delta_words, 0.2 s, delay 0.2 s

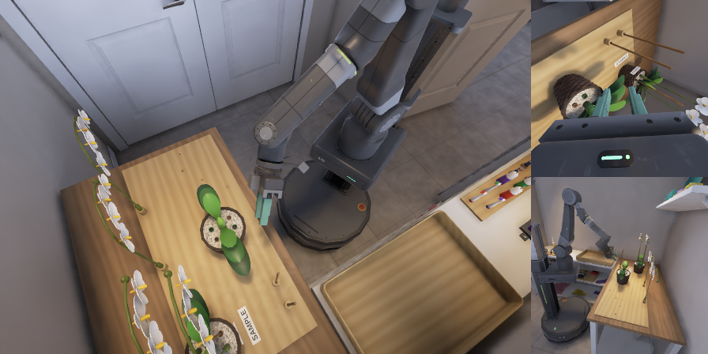R 5 644 213, -13 67 -73, 26 -69 -68, 32. Base. Camera 874, 2 89 45, 100 -2 0

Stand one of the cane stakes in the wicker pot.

R right 34 down 46 near 53 tipaway 6 ccw 26 tipleft 28 B500500500
